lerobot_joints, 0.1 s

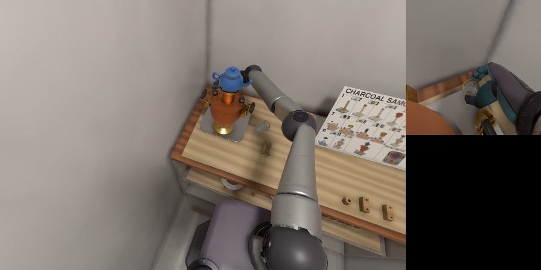R joints -2 95 74 33 -40 49 -20, 698 354 110, -33 32 -89, 72 70 -2, 36, tips 15 19 124, 24 72 125, 6 70 125, -10 43 56, -22 42 51. Torso joints 747. Base. Camera 7 179 857, 48 18 -86, 35 -94 0
{"j1.pos": -1.6, "j2.pos": 95.3, "j3.pos": 73.8, "j4.pos": 32.6, "j5.pos": -40.4, "j6.pos": 48.5, "j7.pos": -19.8, "grip.pos": 38, "thumb_x.pos": 15.3, "thumb_y.pos": 19.5, "thumb_z.pos": 124.5, "index_x.pos": 23.9, "index_y.pos": 71.5, "index_z.pos": 125.5, "middle_x.pos": 6.5, "middle_y.pos": 70.0, "middle_z.pos": 124.9, "ring_x.pos": -10.0, "ring_y.pos": 42.6, "ring_z.pos": 56.0, "little_x.pos": -21.8, "little_y.pos": 41.5, "little_z.pos": 50.7, "t1.pos": 747.1, "forward.pos": 0.0, "left.pos": 0.0, "turn_left.pos": 0.0}

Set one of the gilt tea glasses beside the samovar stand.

{"j1.pos": -1.6, "j2.pos": 95.5, "j3.pos": 73.9, "j4.pos": 32.6, "j5.pos": -40.3, "j6.pos": 48.5, "j7.pos": -20.6, "grip.pos": 23, "thumb_x.pos": 16.8, "thumb_y.pos": 32.5, "thumb_z.pos": 122.4, "index_x.pos": 22.9, "index_y.pos": 63.9, "index_z.pos": 123.5, "middle_x.pos": 6.4, "middle_y.pos": 64.5, "middle_z.pos": 123.3, "ring_x.pos": -10.2, "ring_y.pos": 42.9, "ring_z.pos": 55.9, "little_x.pos": -21.4, "little_y.pos": 41.5, "little_z.pos": 50.6, "t1.pos": 747.2, "forward.pos": 0.0, "left.pos": -0.1, "turn_left.pos": 0.0}
